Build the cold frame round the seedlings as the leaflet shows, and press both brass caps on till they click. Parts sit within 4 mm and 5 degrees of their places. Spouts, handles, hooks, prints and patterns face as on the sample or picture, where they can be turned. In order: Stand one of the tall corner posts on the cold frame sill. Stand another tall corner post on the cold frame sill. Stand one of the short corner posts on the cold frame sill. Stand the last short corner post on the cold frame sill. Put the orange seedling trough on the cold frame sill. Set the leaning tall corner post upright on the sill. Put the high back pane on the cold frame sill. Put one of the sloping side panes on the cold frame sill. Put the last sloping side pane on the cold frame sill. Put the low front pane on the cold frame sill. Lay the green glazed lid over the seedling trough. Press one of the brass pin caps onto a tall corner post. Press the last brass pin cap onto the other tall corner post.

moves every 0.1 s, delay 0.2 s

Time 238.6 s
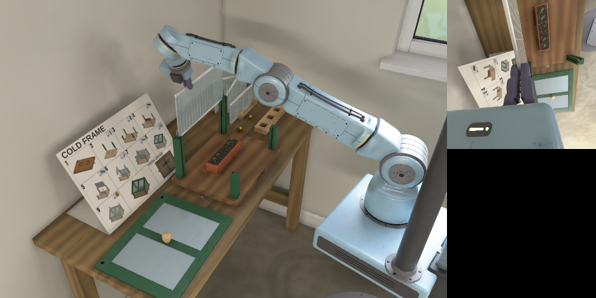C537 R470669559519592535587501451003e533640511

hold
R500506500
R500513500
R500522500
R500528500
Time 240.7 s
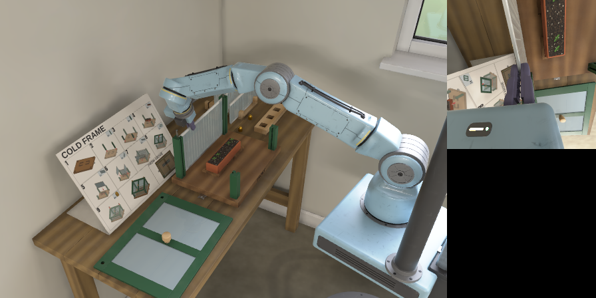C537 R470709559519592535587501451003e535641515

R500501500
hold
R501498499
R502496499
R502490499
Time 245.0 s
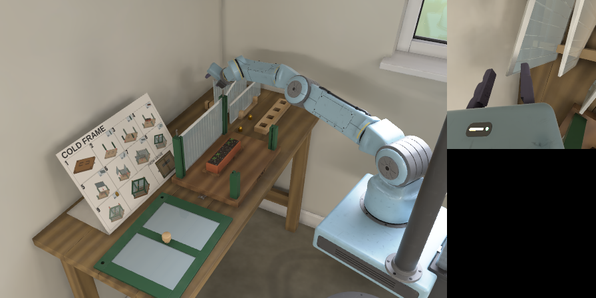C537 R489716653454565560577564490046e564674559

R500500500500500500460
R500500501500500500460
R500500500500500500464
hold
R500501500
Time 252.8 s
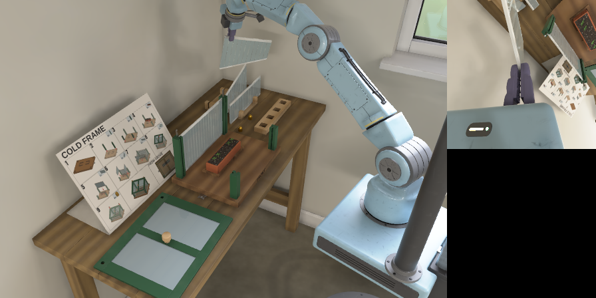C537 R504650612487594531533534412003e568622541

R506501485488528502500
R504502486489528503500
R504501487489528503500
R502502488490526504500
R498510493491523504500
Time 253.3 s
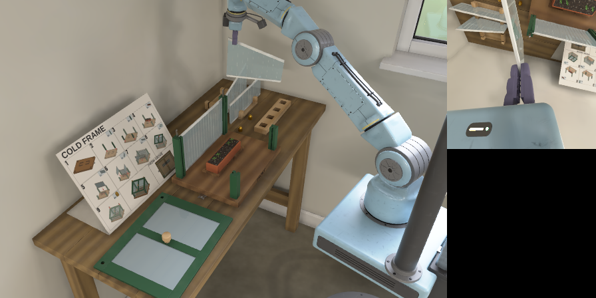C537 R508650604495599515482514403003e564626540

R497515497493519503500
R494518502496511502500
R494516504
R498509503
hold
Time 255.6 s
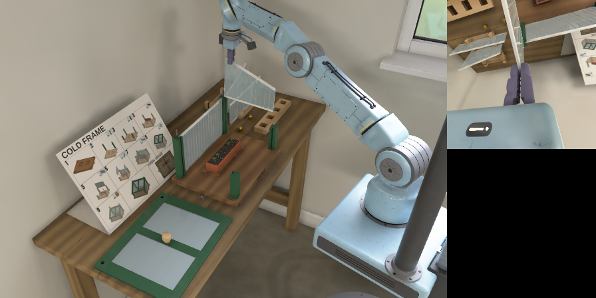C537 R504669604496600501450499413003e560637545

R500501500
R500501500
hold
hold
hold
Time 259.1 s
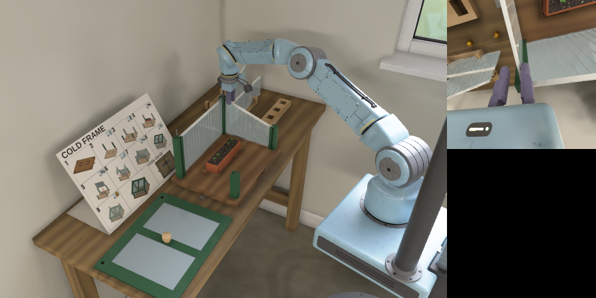C537 R503710603500600499451499413020e563643550

R500461504502495499500
R503466509504489497526
R505485516506481495500
R505501522508476494500
R505506524510475495500
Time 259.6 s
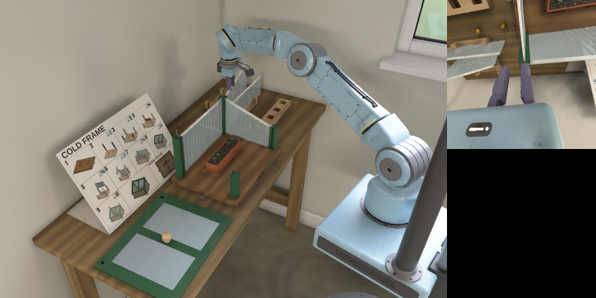C537 R503695606502600504462505408024e562639548

R505505524511474496500
R504505524511474496500
R503507526511474496500
R502507526511474497500
R501507526511474498500
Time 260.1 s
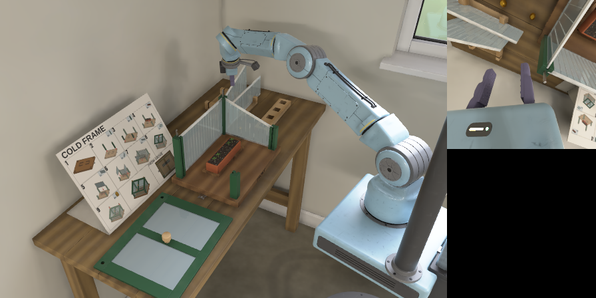C537 R506698619504597525510524403046e562641549

R500507527511475499500e514502511
R499509528511475499500
R499510529512474500500
R497511529512474501500
R497511528511474502500
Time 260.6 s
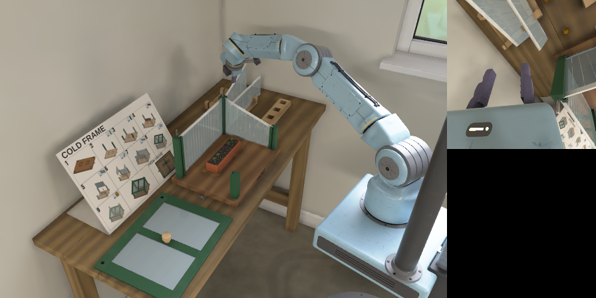C537 R506702635489588545557543430046e569643555

R496513529511474502500
R496515529511475502500
R496523525509479503500
R497533517506486502500
R498534509503493501500
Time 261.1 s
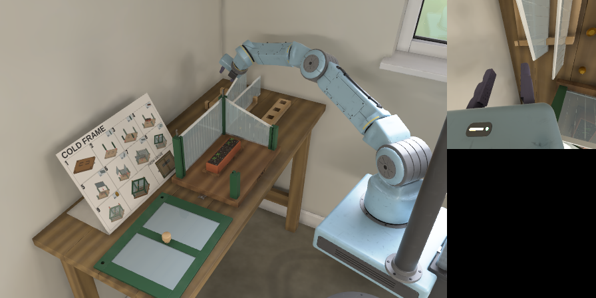C537 R505710650464578552578555471046e577656563

R499526503
R500513500500500501500
R500505500
hold
hold
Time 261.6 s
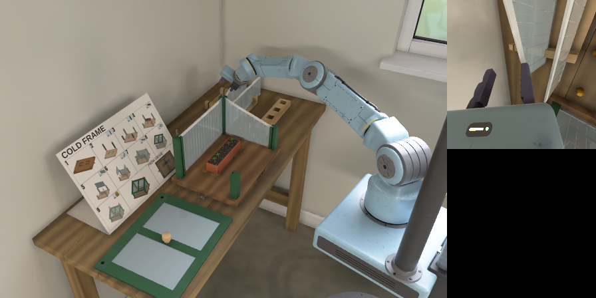C537 R504722652460576551579556477046e577665565

hold
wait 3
R499502502500500499500
R499506504500500498500
R499513505
R501517506
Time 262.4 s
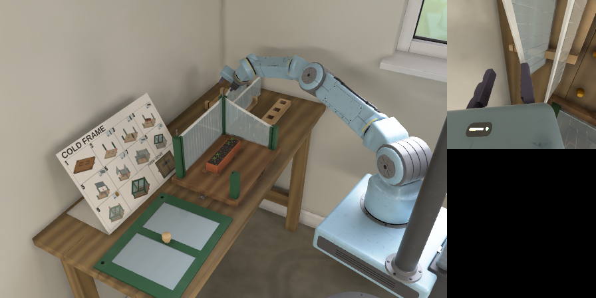C537 R504722653461577551580556477046e576666565

R501516506
R501512505
R500508503
R500505502500501500460
R500502501500501500460
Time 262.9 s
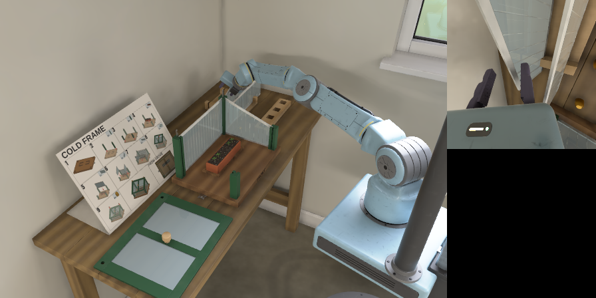C537 R504730656462577551580555477046e572678564

R500501500500500500460
R501500500500500500466
R500500500
hold
R498500501
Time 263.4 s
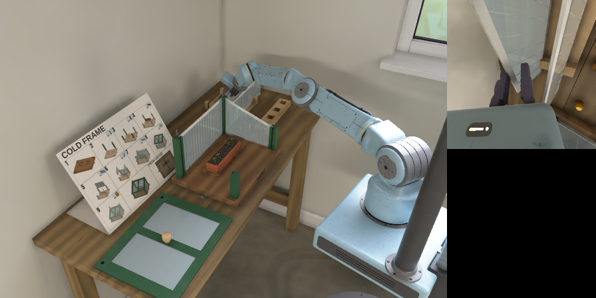C537 R505730656462577551580555476017e571679564

R498497501
R498492501501499501500
R497485501501499501500
R497479501501499501500
R498474499501501499500
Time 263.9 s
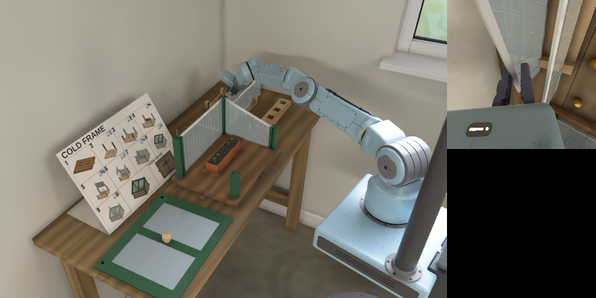C537 R505728655464579550581553474015e571678564

R502469498500503498500
R502460496500502499500
R504454494
R506445492501500500500
R507441491
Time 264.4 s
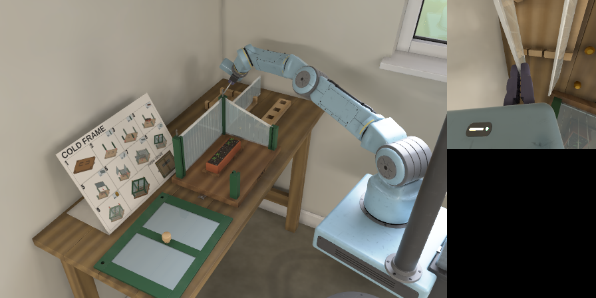C537 R506712653469580551582550471003e571667563

R506439491
R506438491
R505440488500499499500e506471491
R504444484500497498500
R502453473499493497500
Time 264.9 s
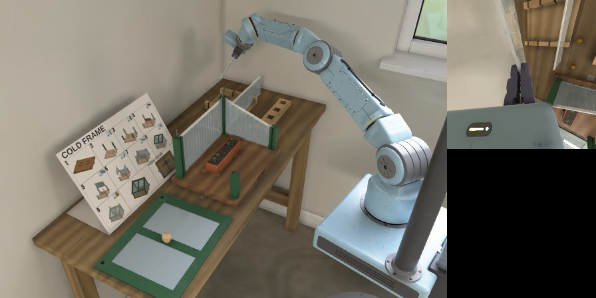C537 R509680648469580551582550472003e577644559

R497463460499489496500
R494479451500485495500
R493493448500483494500
R492501445499481493500
R490501440499480492500
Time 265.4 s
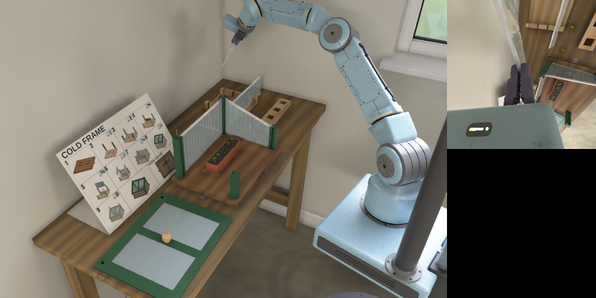C537 R508661629465582545589544488003e585623552

R491501438500480492500
R492501438501480492500e511478483
R492501438501480493500
R492501439501480493500
R492501438501480493500
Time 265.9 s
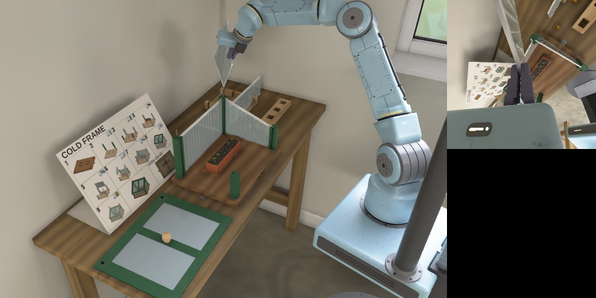C537 R503661597463587532593530522003e592608541

R493501439502481493500
R494501439502481493500
R494500437502481493500
R494500438503481493500
R495500438503481493500
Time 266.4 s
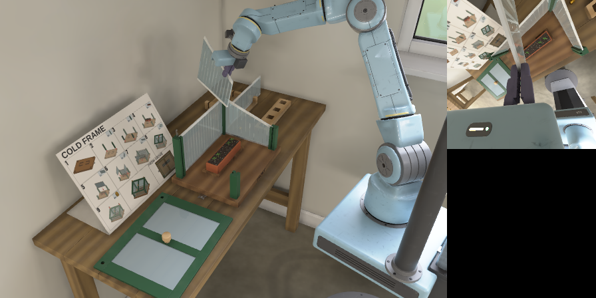C537 R499661564465591522581518556003e594598531

R495501439503481494500
R496501440503482494500
R496505446503483494500e492496488
R497512456503486496500e490500494
R498518472501491497500e491502498
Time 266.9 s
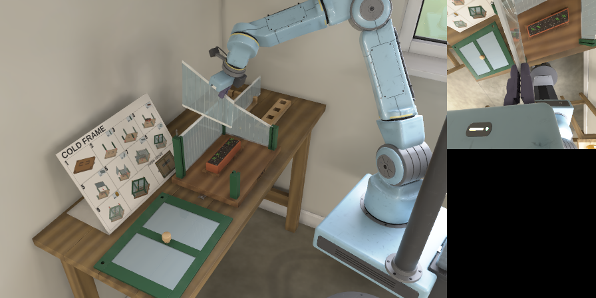C537 R496662528470594517556503583003e591592519

R499517487e493503501
R500511497
R501505501
hold
hold
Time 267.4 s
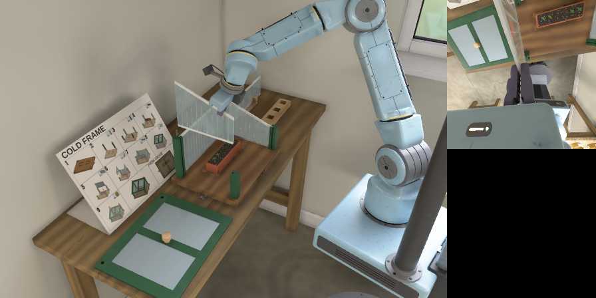C537 R496669520471595515549501587003e588593518

hold
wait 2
R499505500
R498511499500500499500
R498516499
R499517500
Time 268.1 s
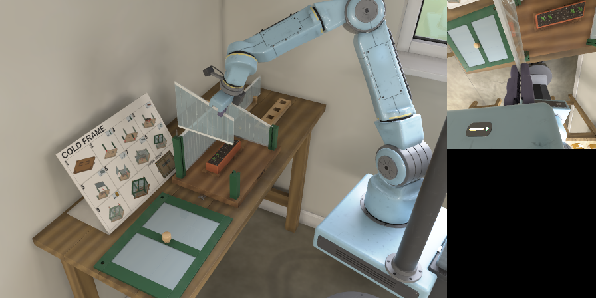C537 R496670520471595515550501587003e587593519

R500516500
R500515500
R500512500
R500509500
R501507500
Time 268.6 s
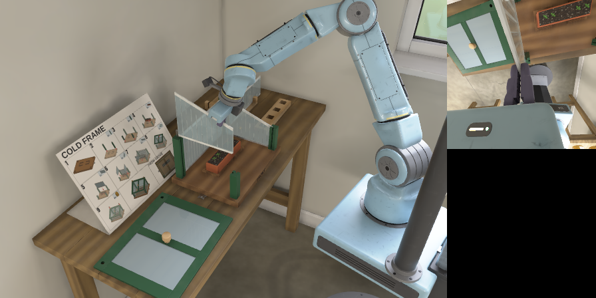C537 R495679520472595515550501587003e584596521

R500506500
R500504500
R500503500
hold
hold
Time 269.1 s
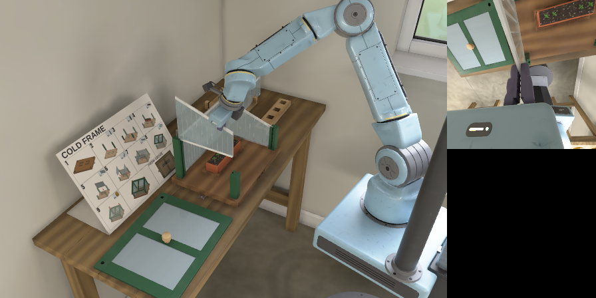C537 R495683520472595515550501587003e582597522

hold
R500506500
R500514500
R500524500
R500530500
R500528500
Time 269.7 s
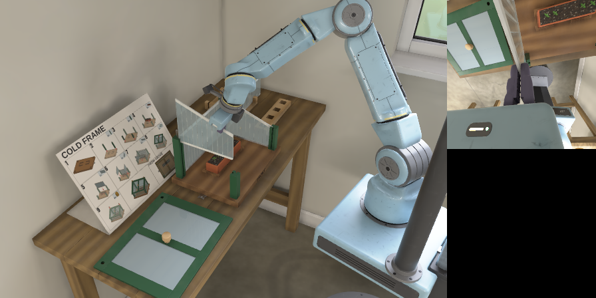C537 R495686520472595515550501587003e581598522

R500521500
R500514499
R500512500
R500515500
R500521500
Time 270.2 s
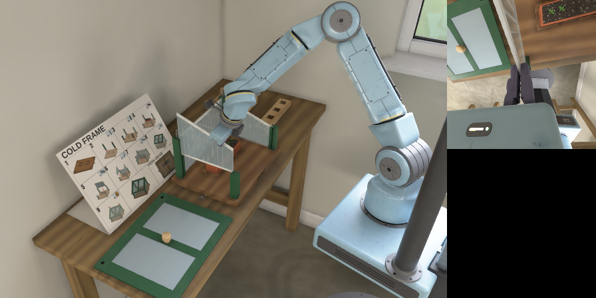C537 R495698520472595515550501587003e575602524

R500528500
R500533500e484516506
R500534500
R500532500
R500524500
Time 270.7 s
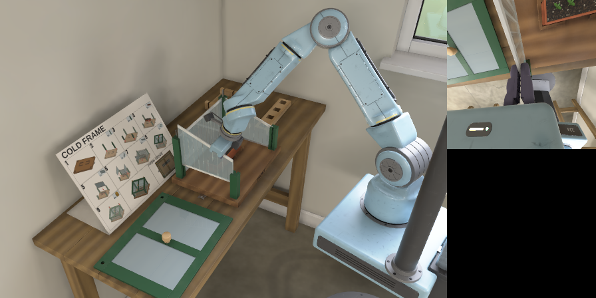C537 R495711520472595515550500587003e569608526

R500515500
R500508500
R499504500
R499502500
hold
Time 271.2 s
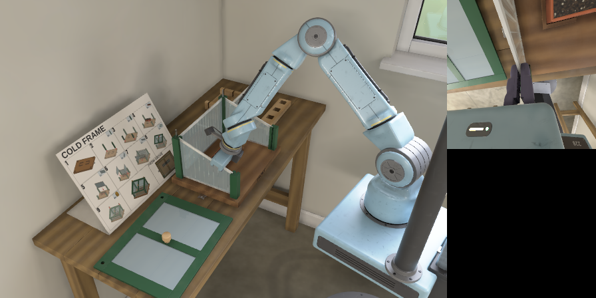C537 R495723520472595515550501587003e562614527

hold
R500501501500500500514
hold
hold
hold
hold
